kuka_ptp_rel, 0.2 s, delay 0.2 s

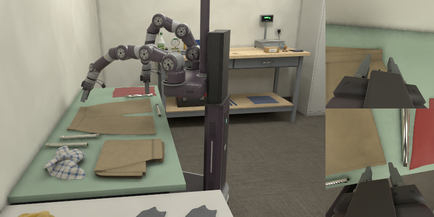R joints -10 28 26 111 -2 15 -14, 387 -133 220, 1 -1 -100, 45 -90 1, 50. L joints -6 73 5 44 -19 37 41, 709 161 216, 39 16 -91, 36 -93 -1, 50. Torso joints 717. Base. Camera -496 1636 759, 38 -87 -32, -92 -39 -2

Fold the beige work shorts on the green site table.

R: PTP_REL {A1 0.11, A2 2.23, A3 0.90, A4 -1.30, A5 -0.03, A6 -1.83, A7 -0.08}
L: PTP_REL {A1 0.29, A2 4.53, A3 -1.82, A4 -3.97, A5 0.68, A6 1.11, A7 -1.04}
